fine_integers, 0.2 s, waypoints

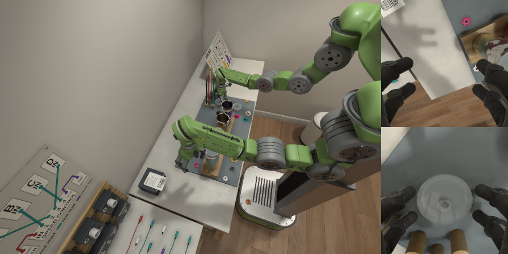R 551 -376 40, -1 0 -100, -74 68 1, 71, tips 18 -42 146, 18 45 146, -18 45 146, -18 -45 146. L 529 267 292, 0 0 -100, -46 -89 0, 76, tips 18 46 146, 18 -46 147, -18 -46 146, -18 46 147. Base. Camera 359 565 1022, 27 -52 -81, -93 -35 -8
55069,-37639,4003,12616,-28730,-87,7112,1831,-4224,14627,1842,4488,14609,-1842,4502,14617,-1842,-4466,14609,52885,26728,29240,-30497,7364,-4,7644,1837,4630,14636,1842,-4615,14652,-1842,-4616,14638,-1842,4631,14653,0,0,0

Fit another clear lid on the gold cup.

55125,-37583,3413,12618,-28753,-26,5975,1831,-4014,14629,1842,3614,14609,-1842,3625,14617,-1842,-3592,14610,52891,26735,29237,-30504,7366,-3,7689,1838,4706,14590,1842,-4647,14652,-1842,-4649,14638,-1842,4717,14644,9,0,0
